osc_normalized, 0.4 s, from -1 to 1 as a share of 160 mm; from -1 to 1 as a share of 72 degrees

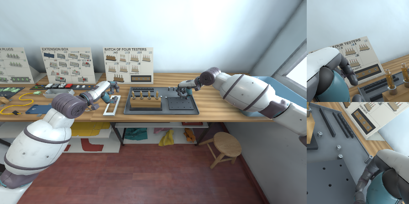R 797 -215 32, 1 1 -100, 77 64 1, 0, tips 24 47 134, 28 66 136, 9 54 93. L 703 218 134, 45 -40 -80, -85 7 -51, 10, tips 24 -36 133, 26 -80 135, 9 -54 92. Base. Head 0 45. Camera 232 0 545, 71 0 -71, 0 -100 0

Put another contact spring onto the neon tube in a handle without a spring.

[-0.001, 0.000, 0.018, 0.000, 0.000, 0.000, 1.00, 0.005, -0.005, -0.010, 0.004, -0.017, -0.010, 0.000, -0.006, -0.026, 0.000, 0.000, 0.000, 0.000, 0.000, 0.000, 0.82, 0.000, 0.000, 0.000, 0.000, 0.000, 0.000, 0.000, 0.000, 0.000, 0.000, 0.000, 0.000, 0.000, 0.000]
